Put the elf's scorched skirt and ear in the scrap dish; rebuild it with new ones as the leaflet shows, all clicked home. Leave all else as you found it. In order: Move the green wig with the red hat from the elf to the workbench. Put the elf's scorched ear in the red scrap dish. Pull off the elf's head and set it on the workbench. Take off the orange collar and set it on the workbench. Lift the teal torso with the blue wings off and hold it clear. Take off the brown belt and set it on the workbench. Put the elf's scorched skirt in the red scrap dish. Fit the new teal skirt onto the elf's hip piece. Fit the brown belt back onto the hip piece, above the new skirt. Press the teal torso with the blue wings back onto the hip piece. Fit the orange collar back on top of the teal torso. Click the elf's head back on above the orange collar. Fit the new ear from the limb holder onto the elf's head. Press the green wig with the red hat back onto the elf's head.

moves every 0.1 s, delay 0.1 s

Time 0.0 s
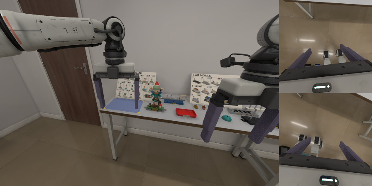C523 R563558298500600500600500497128e618504249 L478553333500600500600500497128e423498283 E502524

hold
E497510
E490535
E482565
E477585
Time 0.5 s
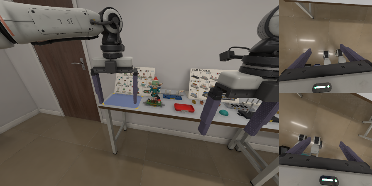C528 R561556300500600500600500500128e618502252 L475551333500600500600500499128e422496282 E500528

E478583
E484559
hold
hold
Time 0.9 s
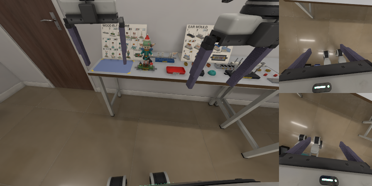C546 R555549308500600500600500508128e615495265 L466544333500600500600500508128e417489278 E495547

hold
hold
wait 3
R500497500 L500497500
R500492500e500492500 L500492500e500492500
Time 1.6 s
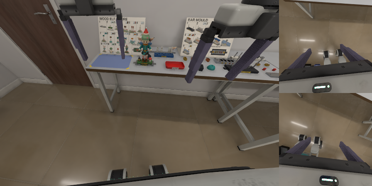C548 R554549309500600500600500509128e615495267 L465543333500600500600500509128e417488278 E495548

R500485500e500484500 L500485500e500484500
R500480500e500480500 L500480500e500480500
R500475500e499479500 L500475500e501479500
R500475500e499478500 L500475500e501478500
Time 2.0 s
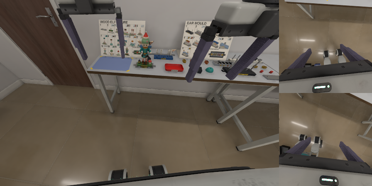C548 R554548309500600500600500509128e615496267 L465543333500600500600500509128e417489277 E495548

R500479500e500479500 L500478500e500479500
R500481500e500480500 L500481500e500480500
R500480500e500480500 L500481500e500480500
R500480500e500480500 L500480500e500480500
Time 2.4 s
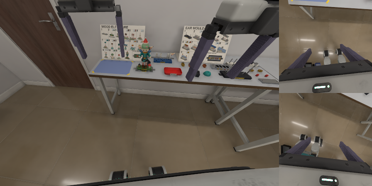C548 R554547309500600500600500509128e614495267 L465542333500600500600500509128e417489277 E495548

R500480500e500480500 L500480500e500480500
R500481500e500480500 L500481500e500480500
R500480500e500480500 L500480500e500480500
R500481500e500480500 L500480500e500480500
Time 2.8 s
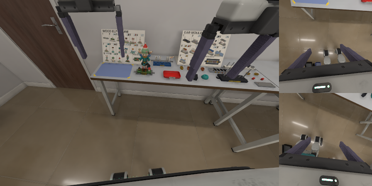C548 R554547309500600500600500509128e614495267 L465542333500600500600500509128e417489277 E495548

R500480500e500480500 L500480500e500480500
R500481500e500481500 L500482500e500480500
R500485500e501482500 L500485500e498482501
R500492500e502487500 L500491500e498487501
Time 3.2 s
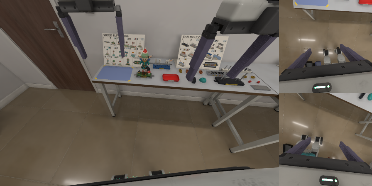C548 R554547309500600500600500509128e614495267 L465542333500600500600500509128e417489277 E495548

hold
hold
hold
hold
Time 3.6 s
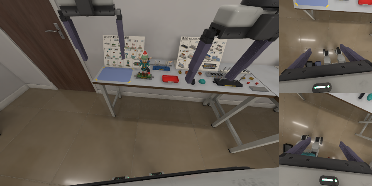C548 R554549309500600500600500509128e615495267 L465544333500600500600500509128e417488278 E495548

hold
R497500500498503502500 L499501498500496500500
R493501499496506504500 L498503495500492500500
R489502499493509505500 L498504492500488500500
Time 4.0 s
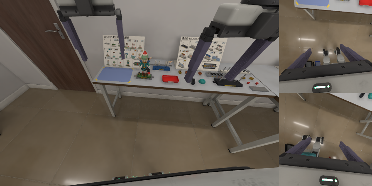C548 R553549309498600498600502506128e615495267 L465544333500600500599500513128e416488277 E495548

R486503499492512506500 L497504491500484500500
R485503498491513507500 L496504490500483500500
R485503498491513508500 L497505489500483500500
R485503499491513508500 L497505489500483500500
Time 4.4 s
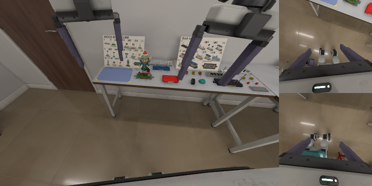C548 R547550308487598487599511488128e613496270 L464546329500600500593500535128e413487275 E495548

R485503499491513508500 L496505489500483500500e493494491
R485503499491513508500 L497505489500482499500e494493490
R485502499491513508500 L496505489499482500500
R485502500491513508500e502504501 L496505489499483500500
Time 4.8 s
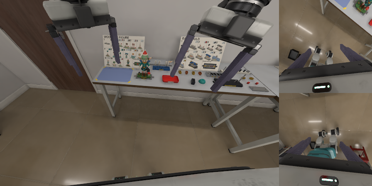C548 R541551308472593478592519466128e614498272 L463548324500600500580500559128e410485271 E495548

R485502500491513508500 L497505490500483500500
R484501500492513508500 L497505490500483500500
R485502500491513507500 L496505489500483500500
R485502500491513507500 L497505489500483500500
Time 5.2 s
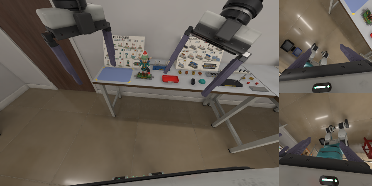C548 R534552308457586472581524446128e615501272 L461551319500600500562500578128e407483268 E495548

R484501501491514508500 L497505489500483500500
R485502501491513508500 L497505489500483500500e497494490
R485502501491513508500 L496505489500483500500e497493489
R485501501491513508500 L496505490500483500500e496495490
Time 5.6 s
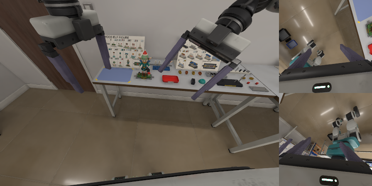C548 R527553308442576471565523428128e617505272 L459553314500600500540500592128e405481263 E495548

R485501501491513508500 L496505490500482499500e496496492
R485501502492513508500 L497505489500482499500e493500494
R485501502492513508500 L497505489499483500500e491503497
R485502502491513508500 L497505490499484500500e494502496
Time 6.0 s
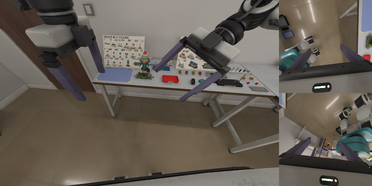C548 R520554309428565475547519414128e620509271 L458555310500600501513499599128e403479260 E495548

R485501502491513508500 L497505491500485500500e496499494
R486501502491513508500 L497504492500488500500e496500495
R486501502491513508500e508514495 L498502494500492500500e496502499
R487501503491513507500e508513494
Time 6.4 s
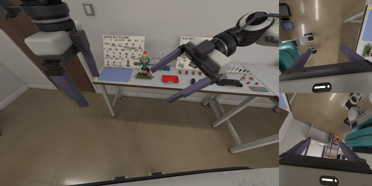C548 R514554310417552482527510404128e623513269 L457557306500600500493500600128e400480258 E495548

R488501503492512507500e506511495 L500501500500499500500
R491501502494509505500
R494500501496506504500
R497500501498503502500
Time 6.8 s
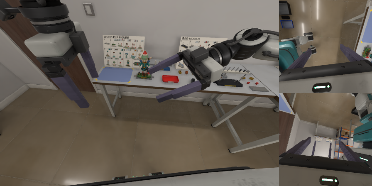C548 R509555310410543491511501401128e625518267 L457557306500600500491500600128e399480257 E495548

R499500501
hold
hold
B500500495
B500500481
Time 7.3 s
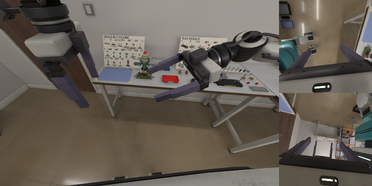C548 R509555311410542492509500400128e626518267 L457557306500600500491500600128e400480257 E495548

B500500463
B500500449
R502500500 B500500443
R501500499500501500500 L501500500 B500500445
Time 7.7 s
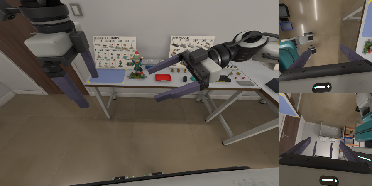C548 R509555311410542492509500400128e626518267 L457557306500600500491500600128e400480257 E495548

B500500455
R499500500500500500500 B500500472
L499500500 B501500491
R498500500 L498500500 B506500501
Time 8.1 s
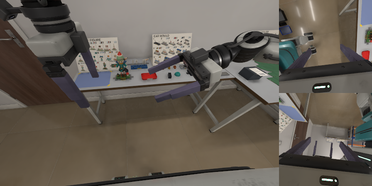C548 R509555311410542492508500400128e626519266 L457557306500600500491500600128e400480258 E495548

B515500502
B524500500
B532500500
B540500500
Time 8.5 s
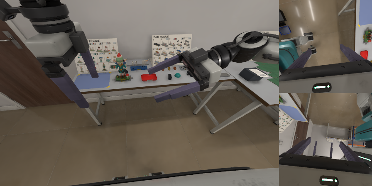C547 R509555311410542492509500400128e626519267 L457557306500600501491499600128e399480258 E495548

B547500500
B553500499
B558500499
B562500500
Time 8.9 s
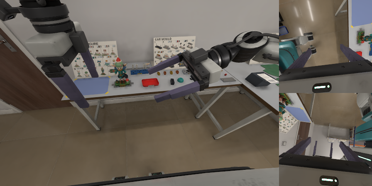C548 R509555311410542492509500400128e626518267 L457557306500600501491499600128e400480258 E495548

B566500500
B568500500
B569500500
B569500500
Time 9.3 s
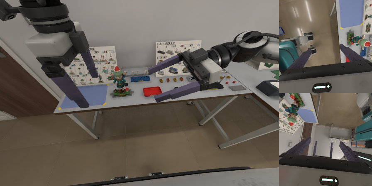C548 R509555311410542492509500400128e626518267 L457557306500600500491500600128e400480257 E495548

B569500500
B567500500
B564500500
B559500500
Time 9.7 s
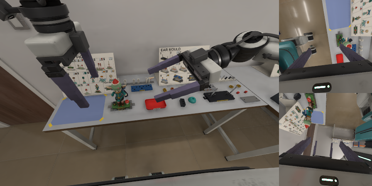C548 R509555311410542492509500400128e626518266 L457557306500600500491500600128e400480257 E495548

B554500500
B548500500
B541500500
B533500500
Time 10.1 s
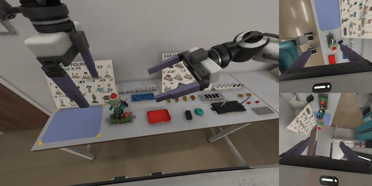C548 R509555310410542492509500400128e626518266 L457557306500600500491500600128e400480257 E495548

B526500500
B518500500
B509500500
hold
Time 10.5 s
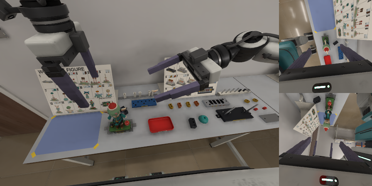C548 R509555310410542492509500400128e626518266 L457557306500600500491500600128e400480257 E495548

hold
hold
hold
hold
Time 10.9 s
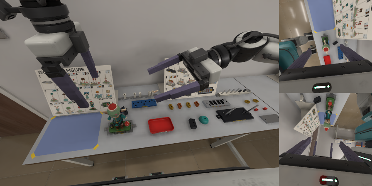C548 R509555311410542492509500400128e626518267 L457557306500600500491500600128e400480258 E495548

hold
hold
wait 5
R496510500500500502487 L511500500500499500460
R492521499499499505464 L522502500500498500460
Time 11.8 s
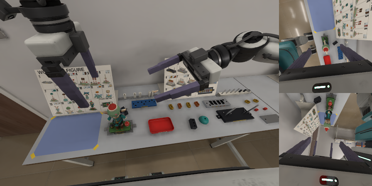C548 R509555311410542492509500400128e626518267 L457557306500600500491500600128e400480257 E495548

R488531499499499508500 L529510501500498500460
R485538499499499510460 L529521501499498500500
R483542498499499510477 L518535500e516503516
R483543499499500510500 L507544500
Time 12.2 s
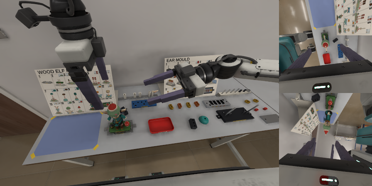C548 R503567310406532490510500401080e624527272 L468562306499600500488500599128e408479264 E495548

R482543498499499511500 L500545499
R482543498499499511500e485540517 L499542500501500499460
R477539497499500510500 L500536500501500499479
R469533496500500508500 L500529500500500500500
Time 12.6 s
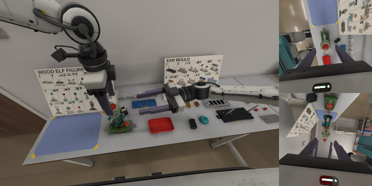C548 R496586309402516488512499401076e619543280 L469581306500600500488500599078e411483270 E495548

R461522495500500504500 L500521500e506504508
R456512495 L500515500
R460506495 L499507500
R468504495 L500502500
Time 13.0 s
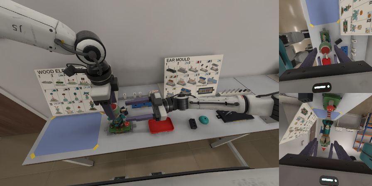C548 R479596307401508487513500401076e607557288 L469591306500600500488500599075e413486274 E495548

R477502498
R484502498
R492500499500500500500
R497500500
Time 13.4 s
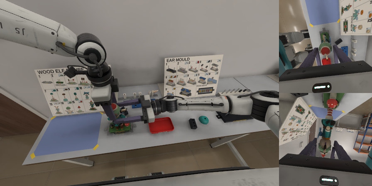C548 R468597306401509488512500401076e600562291 L469591306500600500488500599075e413486274 E495548

hold
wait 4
R501501500 L500501500
R501501500500500500460 L500502500500500500460
R501501500500500500460 L500502500500500500460
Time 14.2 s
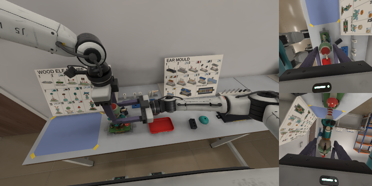C548 R468598306401509488512500401076e600562292 L469592306500600500488500599075e413486274 E495548

R501501500500500500460 L500501500500500500460
hold
R500500500500500500460 L500500500500500500460
R500499499500500500490 L499499500500500500490
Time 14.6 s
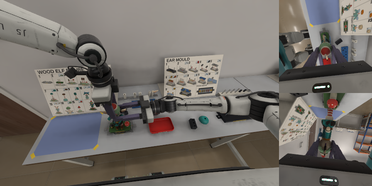C548 R468598306401509488512500401050e600562291 L469592306500600500488500599058e413486274 E495548

R500500499500500500490 L499499500500500500490
R500504500500500500490 L500499500500500500490
R500507500e497502501
R501508500
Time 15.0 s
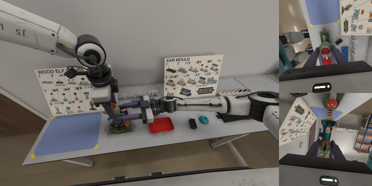C548 R468598306401509488512500401050e600563291 L469592306500600500488500599058e413487274 E495548

R501508500500500499500
hold
hold
L500499500500500500500
